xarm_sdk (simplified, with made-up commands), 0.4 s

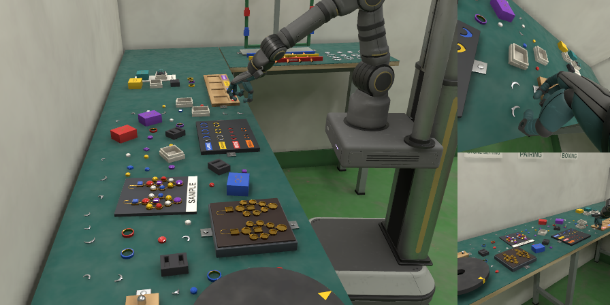R 490 26 38, 0 0 -100, 87 -50 0, 13, tips 14 21 90, 14 58 91, 6 36 62. Base. Camera 496 1337 504, 2 -90 -45, -100 -2 0
arm.set_servo_cartesian([490.3, 26.3, 38.2, -180.0, 0.2, 60.3])
arm.set_gripper_position(139)
arm.move_thumb(14.1, 21.2, 90.1)
arm.move_index(14.2, 57.5, 91.4)
arm.move_middle(5.5, 36.4, 61.8)
base.move(0.0, 0.0, 0.0)

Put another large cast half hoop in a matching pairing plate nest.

arm.set_servo_cartesian([490.6, 26.0, 34.8, -180.0, 0.3, 60.2])
arm.set_gripper_position(144)
arm.move_thumb(14.3, 20.4, 90.1)
arm.move_index(14.1, 57.0, 91.4)
arm.move_middle(5.5, 36.4, 61.9)
